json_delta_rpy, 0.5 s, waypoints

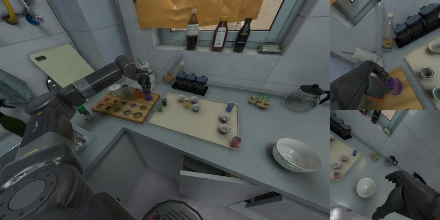R 444 -255 1054, 0 0 -100, 100 0 0, 96, tips 15 -12 123, 21 106 124, 4 106 125, -13 107 122, -28 104 102. L 562 467 893, 1 0 -100, -97 -26 -1, 10, tips 14 -31 125, 25 -55 125, 6 -56 124, -10 -42 56, -22 -42 51. Base. Head 32 37. Camera 144 46 1273, 58 42 -70, 52 -85 -8

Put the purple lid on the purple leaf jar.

{"right": {"position": {"x": 0.3, "y": 0.2, "z": -0.1}}, "left": {"position": {"x": 0.0, "y": -0.2, "z": -1.0}, "rotation": {"roll": 0.0, "pitch": 0.1, "yaw": 0.0}, "grip": 0.30, "thumb": {"thumb_x": 0.9, "thumb_y": 5.5, "thumb_z": -1.0}, "index": {"index_x": -1.2, "index_y": -12.8, "index_z": -0.2}, "middle": {"middle_x": 0.0, "middle_y": -14.2, "middle_z": 0.4}, "ring": {"ring_x": 0.1, "ring_y": 1.4, "ring_z": 5.7}, "little": {"little_x": 0.8, "little_y": 2.1, "little_z": 5.0}}, "base": {"forward": 0.1, "left": 0.2, "turn_left": 0.0}}
